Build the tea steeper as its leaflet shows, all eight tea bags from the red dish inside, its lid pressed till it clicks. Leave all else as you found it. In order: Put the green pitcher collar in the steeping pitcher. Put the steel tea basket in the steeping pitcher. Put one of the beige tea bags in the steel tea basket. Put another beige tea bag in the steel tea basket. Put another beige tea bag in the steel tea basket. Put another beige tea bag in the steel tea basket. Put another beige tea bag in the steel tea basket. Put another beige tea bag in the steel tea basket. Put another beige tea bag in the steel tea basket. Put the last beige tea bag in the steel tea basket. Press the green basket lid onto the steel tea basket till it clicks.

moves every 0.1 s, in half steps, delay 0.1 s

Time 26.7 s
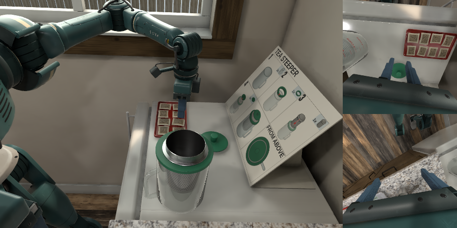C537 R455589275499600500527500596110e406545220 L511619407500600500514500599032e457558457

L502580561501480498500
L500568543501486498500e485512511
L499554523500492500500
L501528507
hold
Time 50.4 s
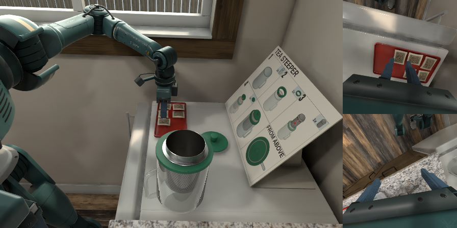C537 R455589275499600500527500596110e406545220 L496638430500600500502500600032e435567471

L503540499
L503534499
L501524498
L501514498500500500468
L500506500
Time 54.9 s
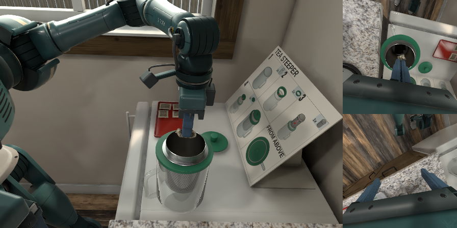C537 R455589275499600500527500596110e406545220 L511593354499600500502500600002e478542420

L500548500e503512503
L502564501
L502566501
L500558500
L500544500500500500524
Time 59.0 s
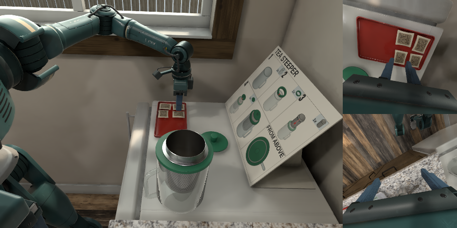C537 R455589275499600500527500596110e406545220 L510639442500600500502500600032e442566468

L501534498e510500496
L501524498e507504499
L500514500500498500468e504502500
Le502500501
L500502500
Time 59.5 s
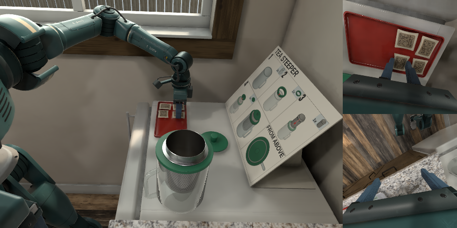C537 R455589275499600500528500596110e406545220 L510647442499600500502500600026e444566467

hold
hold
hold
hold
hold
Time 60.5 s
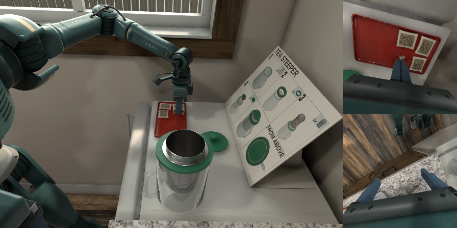C537 R455589275499600500527500596110e406545220 L510641441500600500502500600001e443566467

L502432415
L501436410e535476477
L501436406499502502500
L500436408
L500440408
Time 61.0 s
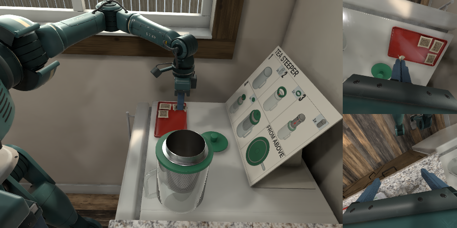C537 R455589275499600500527500596110e406545220 L510622419500600500502500600001e450561463

L500438408500500500500
L500438408
L500438408e544460449
L502440408e542454444
L503442406e542460437
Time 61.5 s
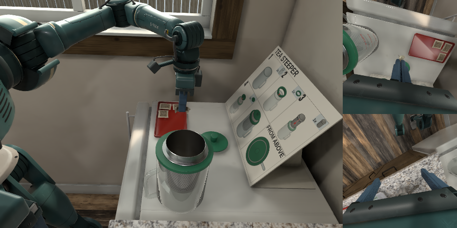C537 R455589275499600500527500596110e406545220 L510606394500600500502500600001e462552451

L501450401e543468431
L500458397e541470424
L502470393e540474417
L502482397e533478418
L502492415
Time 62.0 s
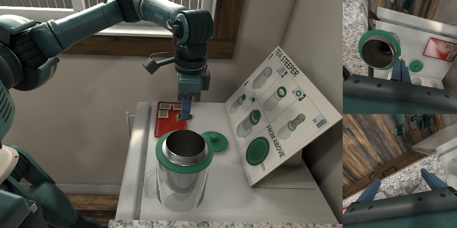C537 R455589275499600500527500596110e406545220 L511593367500600501502499600001e473543432

L501498438
L500500468
hold
hold
hold
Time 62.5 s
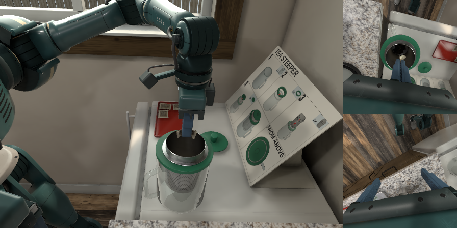C537 R455589275499600500527500596110e406545220 L511592353500600500501500600001e477541420

hold
hold
hold
hold
hold
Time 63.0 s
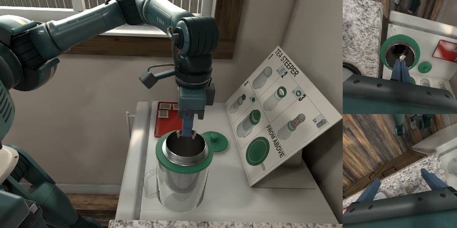C537 R455589275499600500527500596110e406545220 L511592354500600500502500600001e477541420

hold
hold
hold
L501524498
L503548499
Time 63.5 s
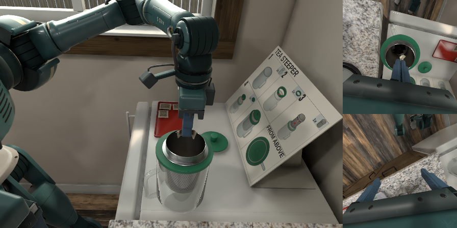C537 R455589275499600500527500596110e406545220 L511592354500600500502500600001e477541420

L502566501
L502568501
L500560500
L500544500498500499525
L500524500
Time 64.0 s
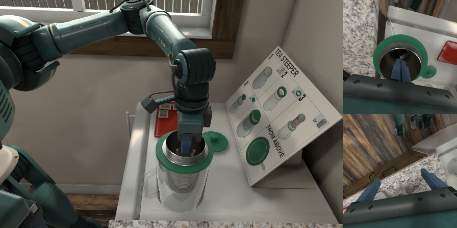C537 R455589275499600500527500596110e406545220 L512608354500600500502500600001e479548421

hold
hold
L500500500
hold
L500494500
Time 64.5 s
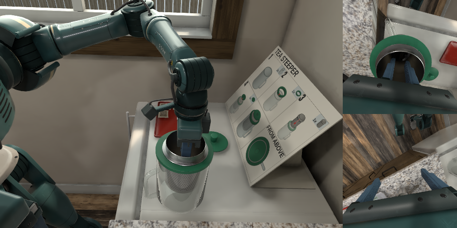C537 R455589275499600500527500596110e406545220 L512611354500600500502500600026e479549421

L500468500
L499438502500500500506e492468499
L496418516e486460509
L492414536e479462526
L487442566
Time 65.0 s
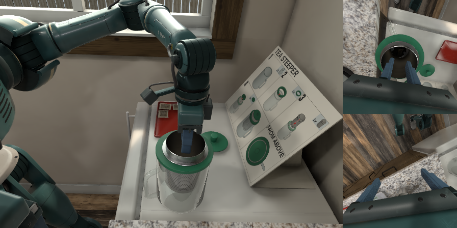C537 R455589275499600500527500596110e406545220 L511599355500600500502500600032e478544422

L482474594
L482502609
L482520609
L481538600502502501500
L483552597
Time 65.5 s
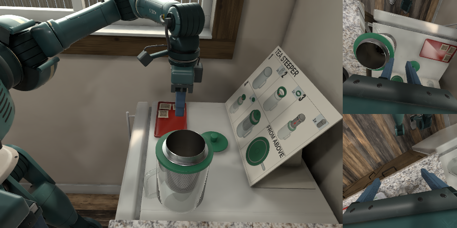C537 R455589275499600500527500596110e406545220 L507593378500600499502501600032e468545442

L484558595
L482562594
L483560592
L483560590
L484560593
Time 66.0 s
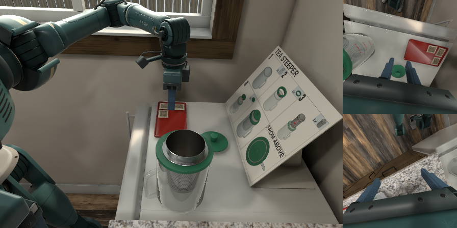C537 R455589275499600500527500596110e406545220 L502608404500600500503500600032e453557460

L484560593500500500500
L483560592
L483560592
L485558591
L486558585
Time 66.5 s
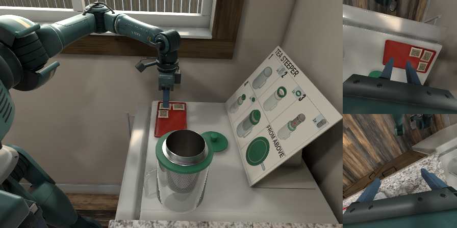C537 R455589275499600500527500596110e406545220 L498625429500600500503500600032e436566471

L489554560
L493546534
L499528514
hold
hold
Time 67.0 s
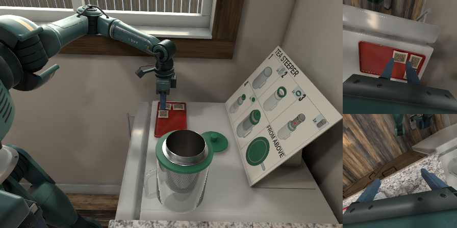C537 R455589275499600500527500596110e406545220 L495637443499600500503500600032e428568473

hold
hold
L501518498
L501538496
L501542496
L501534498
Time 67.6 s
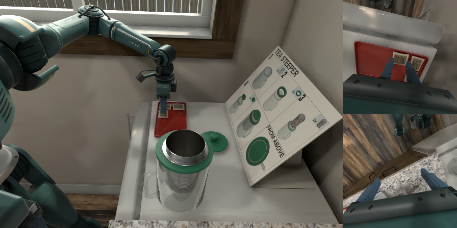C537 R455589275499600500527500596110e406545220 L495642442499600500503500600032e429568473

L500524500
L500514500498500499468
L500508500
L500504500
hold
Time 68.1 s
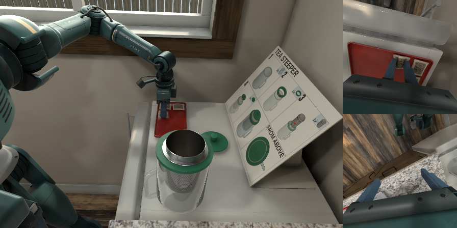C537 R455589275499600500527500596110e406545220 L495647442500600499503501600018e431568472

hold
hold
hold
hold
L500498500
L500470494
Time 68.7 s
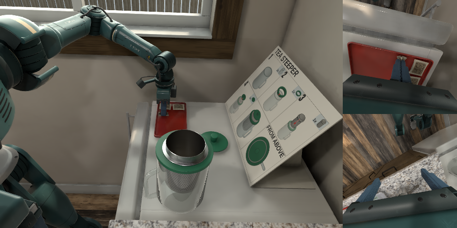C537 R455589275499600500527500596110e406545220 L495647442500600499503501600001e431568472

L502442484
L506426457
L510426431
L515430413502500501500
Re500500500 L517436408e559474476
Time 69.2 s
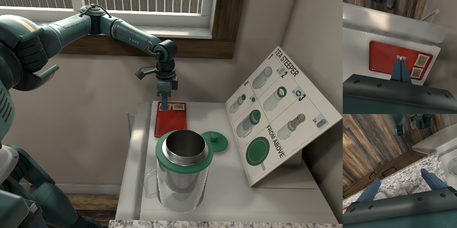C537 R455589275499600500527500596110e406545220 L497633434500600499503501600002e433567472

L518438406e564466470
L517436410e564460463
L515440409e564462459
L516438407
L516438407
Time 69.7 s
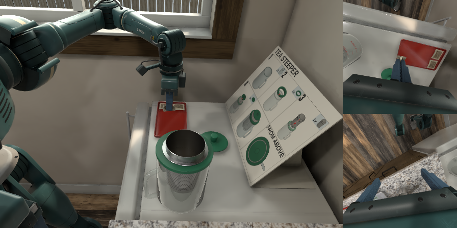C537 R455589275499600500527500596110e406545220 L501616409500600500502500600002e449558463

L516438407
L516440407
L516442405
L519448400
L519458398e546460417
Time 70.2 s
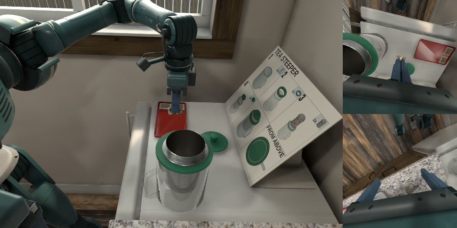C537 R455589275499600500527500596110e406545220 L506600384500600500502500600002e465548447

L520472396e542466411
L519482400e537478413
L514492415e530490426
L512498438e518490445
L507500466498502499500e510498470
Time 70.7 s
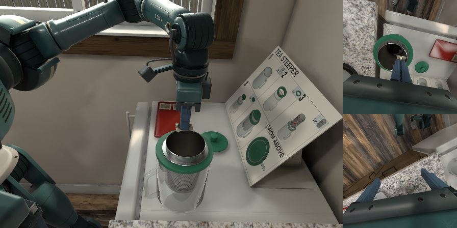C537 R455589275499600500527500596110e406545220 L511592358500600500502500600002e476541424

L502500490
hold
hold
L499524502
L499548502
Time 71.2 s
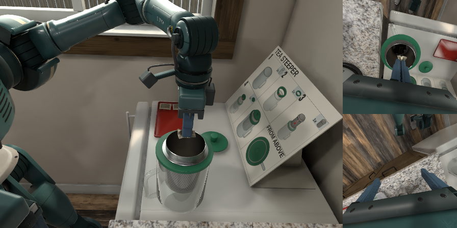C537 R455589275499600500527500596110e406545220 L512592353500600499503501600002e477541420

L501566503
L502568501
L502560501
L499544502500500500524
L499524502
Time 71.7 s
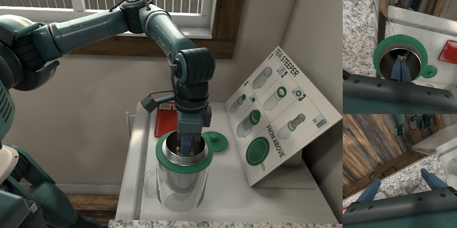C537 R455589275499600500527500596110e406545220 L512608354500600500503500600002e479547421

L500508500
hold
hold
hold
L500494500
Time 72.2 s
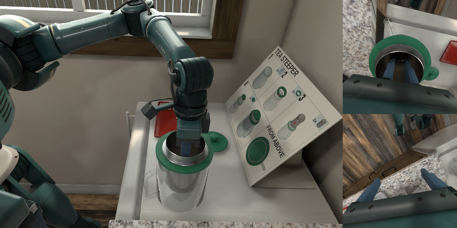C537 R455589275499600500527500596110e406545220 L511611354500600500503500600026e479549422

L500468500e494478498
L499440502500500500506
L499418514
L498414532501500498500
L498440564500500496500
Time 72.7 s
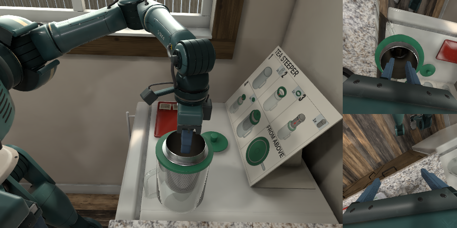C537 R455589275499600500527500596110e406545220 L511602354500600500503500600031e477544422

L497472594500500496500
L497500609500498496500
L498516607500498494500e456522584
L500532603502500494500e451524580
L499544599502500494500
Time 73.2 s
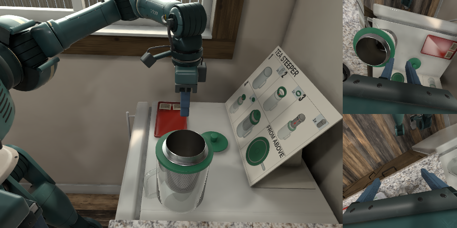C537 R455589275499600500527500596110e406545220 L511593378505600499502501600032e468545442

L498552596501500496500
L498552596500500496500
L500552597500500494500
L500552597500500494500
L499552594500498494500
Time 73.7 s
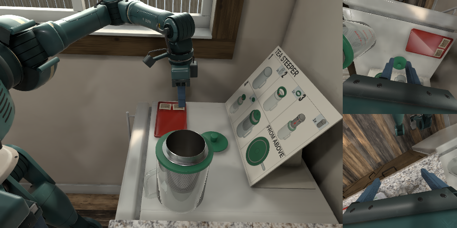C537 R455589275499600500527500596110e406545220 L510606405510599499503500600032e454555460

L498552596
L498552596500500494500
L498552596500500494500
L498552596500500494500
L500552597500498494500
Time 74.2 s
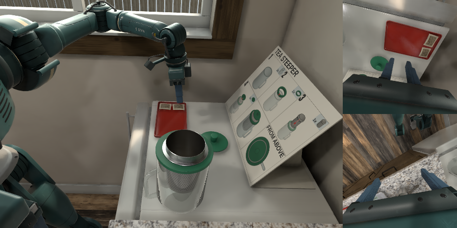C537 R455589275499600500527500596110e406545220 L510620430515599499502500600032e438565470

L499552594500498494500
L499550588
L499548562501500496500
L500542532
L499526513
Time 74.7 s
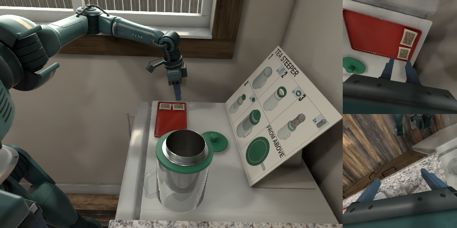C537 R455589275499600500527500596110e406545220 L509634453519598500502500600032e428569473

L500510504
hold
hold
L501518498
L503536499
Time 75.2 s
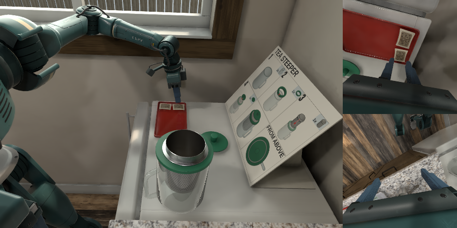C537 R455589275499600500527500596110e406545220 L509637455520598500502500600032e427569473

L502542501
L503534499
L500522500
L500514500500500500468
L500508500
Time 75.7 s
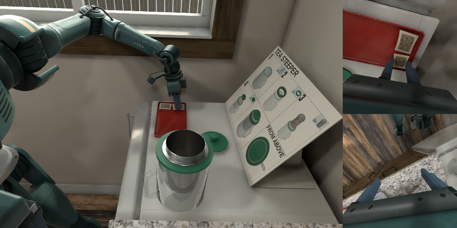C537 R455589275499600500527500596110e406545220 L510646455520598500502500600032e430568473

hold
hold
hold
L500502500
hold
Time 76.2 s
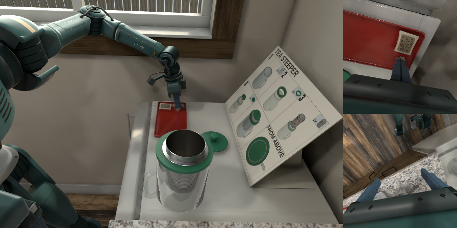C537 R455589275499600500527500596110e406545220 L510647455520598500502500600001e430568472

hold
L500496500
L500472496
L500444485
L501430455499500502500
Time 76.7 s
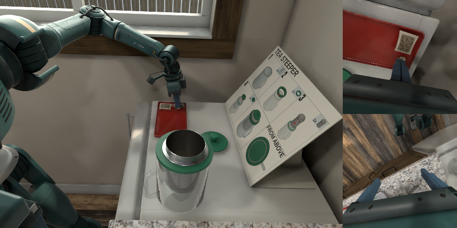C537 R455589275499600500527500596110e406545220 L510644455519598500502500600001e430568473

L501434427500500504500
L502440408500500506500
L501444406500500506500
Re500502500 L500444403500500506500e549476481
L499446405500500506500
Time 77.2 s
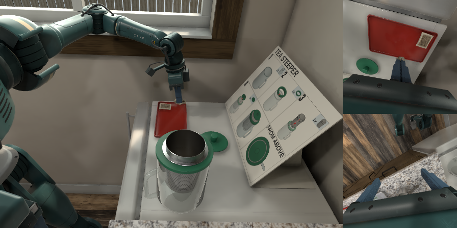C537 R455589275499600500527500596110e406545220 L510627436516599500502500600001e435566471

L504444405500500506500
L501448401500500506500
L500446403500500506500
L501446406500502506500
L502446404500502506500
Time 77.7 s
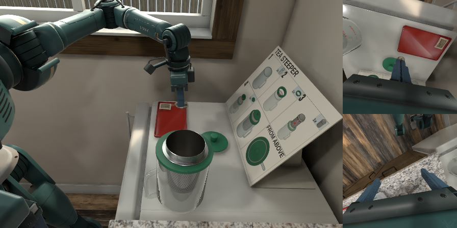C537 R455589275499600500527500596110e406545220 L510613410511599500501500600001e451558462

L500446403500500506500e556454441
L500446403500500506500
L501448401500500506500
L501456399498500506500
L502466397498500506500
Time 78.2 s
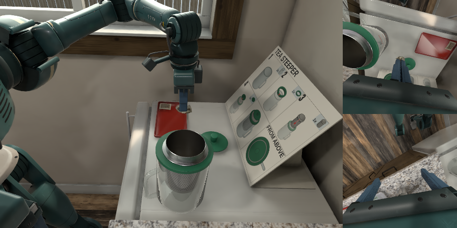C537 R455589275499600500527500596110e406545220 L511598384505600501502499600001e466547446

L500476397500500504500e540470415
L501486399500500504500e533474416
L501494416499500504500
L501498438499502504500
L502500468
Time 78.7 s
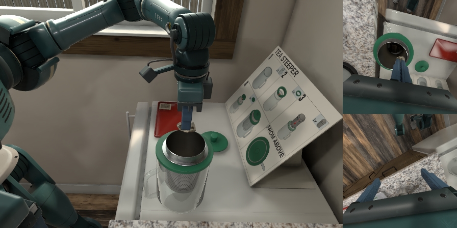C537 R455589275499600500527500596110e406545220 L511592358501600500501500600001e476540424

L500500489
hold
hold
hold
hold
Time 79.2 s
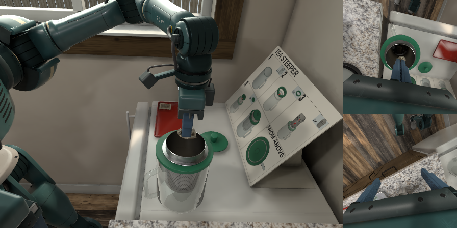C537 R455589275499600500527500596110e406545220 L511592353500600500502500600001e477540420

L501524503
L501548503
L502566501
L502568501500498500500
L502560501
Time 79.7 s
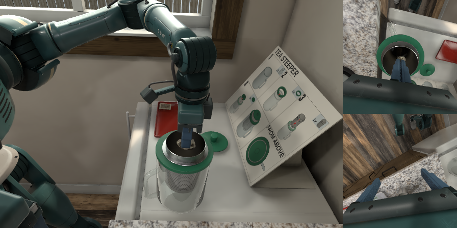C537 R455589275499600500527500596110e406545220 L511603354500600500502500600001e478544421

L500544500500500500525
L500524500
hold
hold
hold
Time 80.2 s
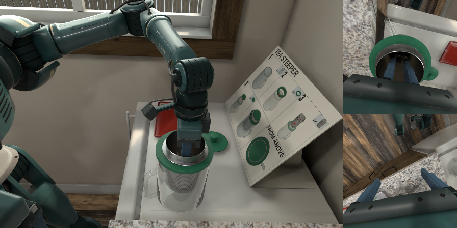C537 R455589275499600500527500596110e406545220 L512611354500600500502500600026e479548421

hold
L500494500
L500468500
L499438502500500500506e491468501
L496418516500498500500e485462511
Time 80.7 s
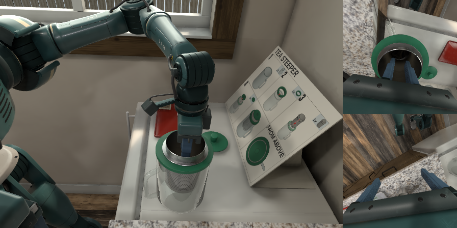C537 R455589275499600500527500596110e406545220 L512606354500600500502500600026e479547421

L493414534500494500500e479464526
L490442567500488500500
L488474594500482500500
L485500608500480500500
L486516606500480500500
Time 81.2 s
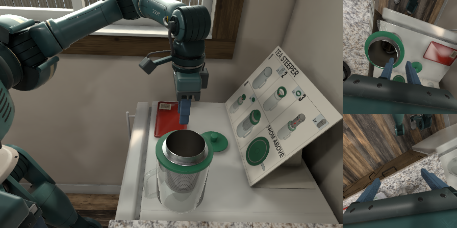C537 R455589275499600500527500596110e406545220 L510592367500600500493500600032e472541432

L485532602502482501500
L486544600502482501500e450532572
L487552598502480501500e448534565
L487552596500480500500e445542562
L487552596500482500500e443544557
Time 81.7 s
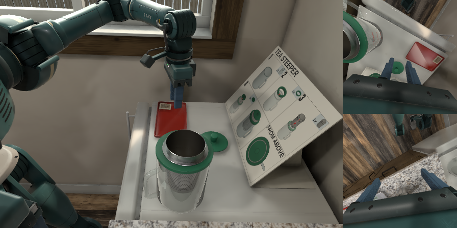C537 R455589275499600500527500596110e406545220 L505602397501600500474500597032e459549454

L486552595500482500500e441542550
L486552595500480500500e439540545
L487552596502480501500
L487552596502482501500
L487554596500482500500
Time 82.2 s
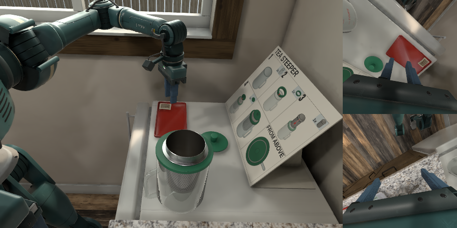C537 R455589275499600500527500596110e406545220 L501616423500600500457500590032e443561467

L486552595500480500500
L485552597500480500500
L487552596500482500500
L488550590500482500500
L493548562500488500500
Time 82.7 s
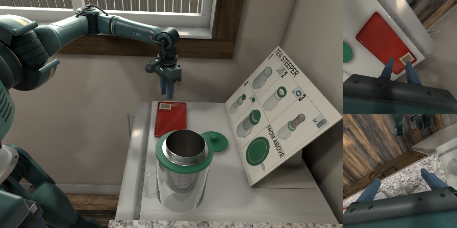C537 R455589275499600500527500596110e406545220 L498630449500600499442501582032e428569473

L495544535503494499500
L499526513503498499500
L500508504500498500500
hold
hold
